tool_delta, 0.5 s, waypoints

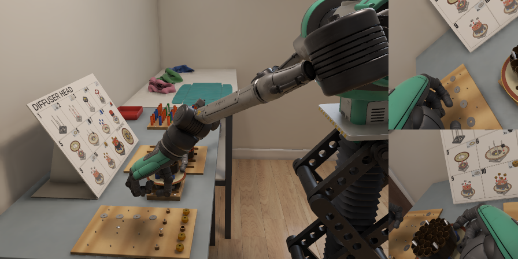R -86 416 843, -8 51 -86, -100 -1 9, 47, tips 15 4 124, 15 89 126, 6 44 74, -10 40 66, -21 39 59. L -111 413 679, 0 100 0, 100 0 -10, 12, tips 17 -28 106, 17 -66 107, 6 -43 74, -10 -41 65, -22 -39 59. Base. Camera 1296, -1 34 94, 100 2 0

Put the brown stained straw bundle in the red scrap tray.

R498501501500499500498t498501500i500499500m500500500r500500500l501500499 L500500501500500500529t501522517i500475517m498479538r500500500l500500500 B500501500
